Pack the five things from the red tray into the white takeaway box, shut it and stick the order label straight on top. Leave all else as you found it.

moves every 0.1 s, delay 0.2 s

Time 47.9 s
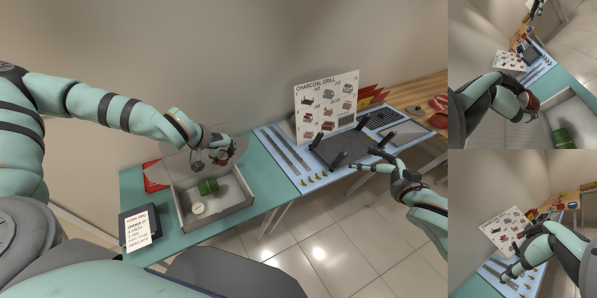C549 R599603322450543576583498556081t513490603i518589604m503590605e618599206 L499610327507600506418510443036t513489604i518440606m504440606e405544315 E516549

L490549490501490500500e502543496
L490550491501490501500e502545493
L490549492501490500500e502544489
L491550494501489500500e503543487
L492550495501489500500e505542485
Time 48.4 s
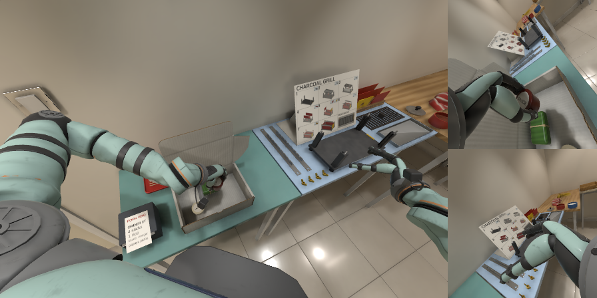C549 R599602322450543576583498556081t513490603i518589604m503590605e618599206 L493638321505599509431510428036t513489604i518440606m504440606e406568314 E516549

L494546496502491500500e507537486
L497540497501493500500e508530488
L499532498501496500500e508522491
L499523499
L499512499500500500500
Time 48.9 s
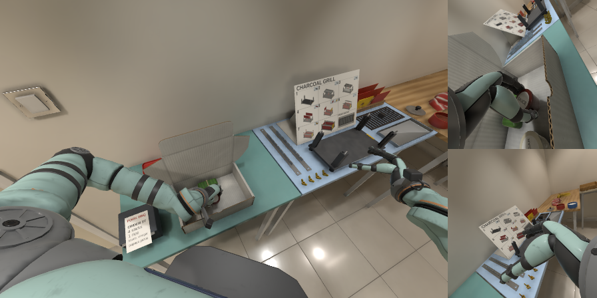C549 R599602322450543576583498556081t513490603i518589604m503590605e619599206 L491664319504599511444512418036t513489604i518440606m504440606e409589307 E516549

hold
hold
hold
L500499500t501494500i499504499m500502499
L500500500t501500500i500501500m500501500
Lt500501500i500499500m500499500
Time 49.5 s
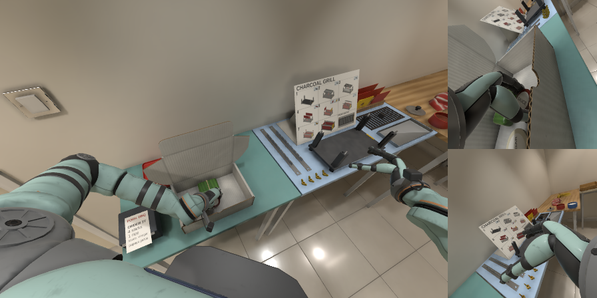C549 R599602323450543576583498556081t513490603i518589604m503590605e619599206 L491669319504599512444512418037t513489604i518440606m504440606e410593305 E516549

Lt499501500i500498500m500498500
Lt499501500i500497500m500497500
L499498499t500502500i500497500m500497500
L499496499t500507500i500489500m500489500
L499492499t500511500i500485500m500485500
